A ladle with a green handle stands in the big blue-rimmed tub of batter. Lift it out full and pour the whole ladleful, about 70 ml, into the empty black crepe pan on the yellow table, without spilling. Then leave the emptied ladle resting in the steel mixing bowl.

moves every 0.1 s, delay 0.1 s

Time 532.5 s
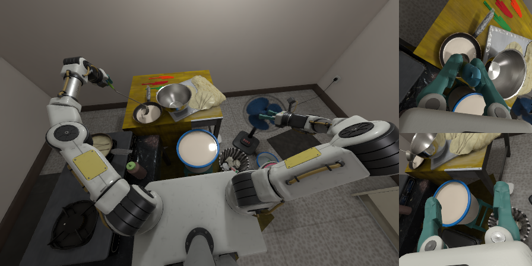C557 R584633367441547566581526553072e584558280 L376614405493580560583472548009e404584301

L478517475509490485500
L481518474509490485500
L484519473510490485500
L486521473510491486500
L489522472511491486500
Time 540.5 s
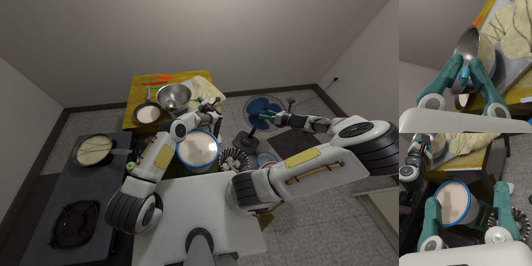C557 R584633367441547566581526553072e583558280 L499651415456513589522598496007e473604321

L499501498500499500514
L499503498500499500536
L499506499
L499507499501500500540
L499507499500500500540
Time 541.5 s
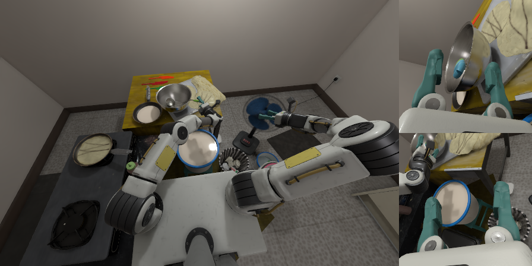C557 R584633367441547566581526553072e583558280 L499655413455513589522598497058e474607320

L511493477
L512491472
L513487471
L513484472500500500500
L512482475
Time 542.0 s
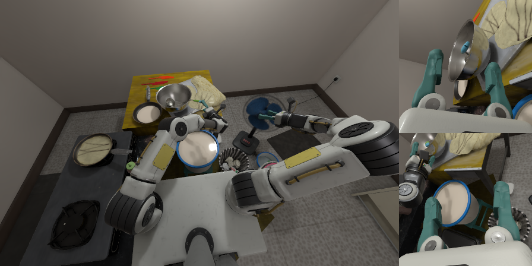C557 R584633367441547566581526553072e583558280 L506651400456513589522598497058e474599320

L510482479
L506487486
L502492492
L500496496
hold
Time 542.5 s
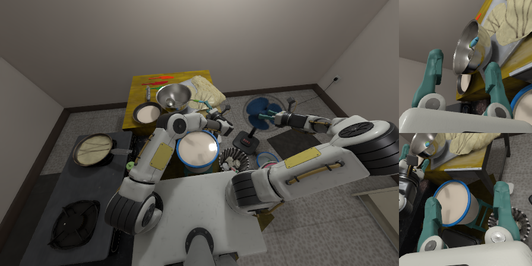C557 R584633367441547566581526553072e583558280 L510645393456513589522598496058e475592318

hold
hold
hold
hold
hold
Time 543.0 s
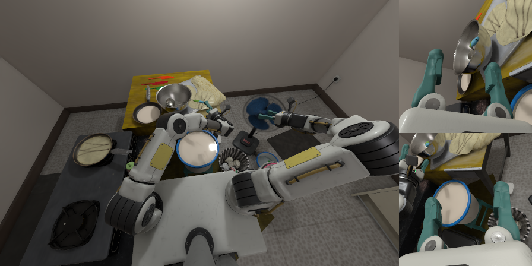C557 R584633367441547566581526553072e583558280 L510645393456513589522598497058e475592318

hold
hold
hold
hold
hold
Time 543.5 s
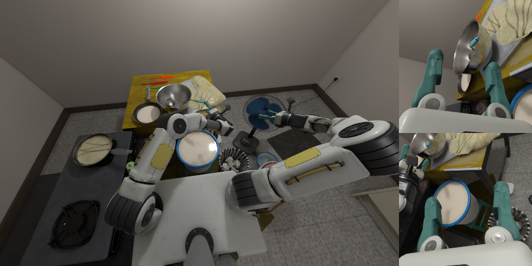C557 R584633367441547566581526553072e583558280 L510645393456513589522598497058e475592318

hold
hold
hold
hold
hold
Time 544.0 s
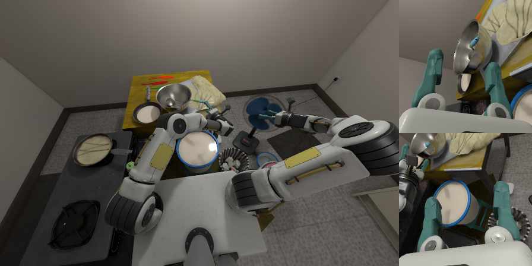C557 R584633367441547566581526553072e583558280 L510645393456513589522598497058e475592318

done
